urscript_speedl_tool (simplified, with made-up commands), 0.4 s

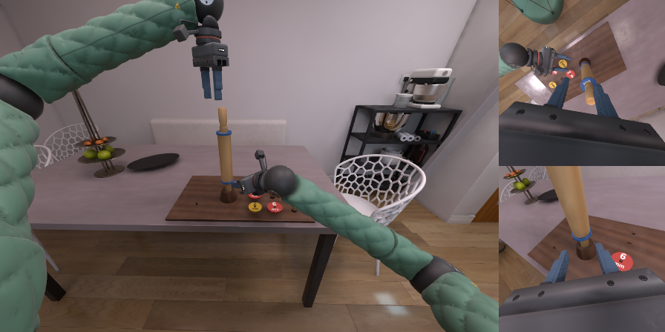R -33 341 528, -56 45 69, 78 0 63, 50. L -109 41 537, -2 100 0, -69 -1 72, 46. Camera 491, 0 46 89, 100 0 0

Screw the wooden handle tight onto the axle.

halt
